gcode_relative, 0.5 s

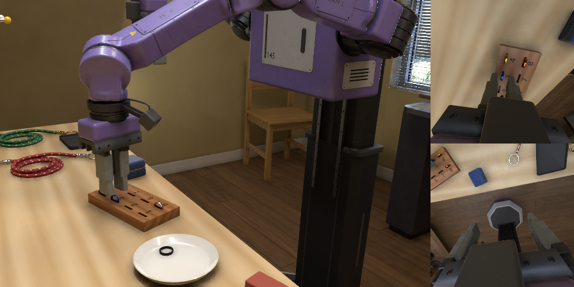R 488 -40 240, 0 0 -100, 0 -100 0, 94. L 654 175 49, 0 0 -100, -95 -30 -1, 20. Camera 863 851 353, -50 -81 -31, -85 52 2

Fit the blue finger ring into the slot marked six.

T1 G91 G1 X0.0 Y-0.1 Z0.0
T2 G91 G1 X-0.1 Y1.0 Z-15.1 A-0.4 B0.3 C0.0 S19.8
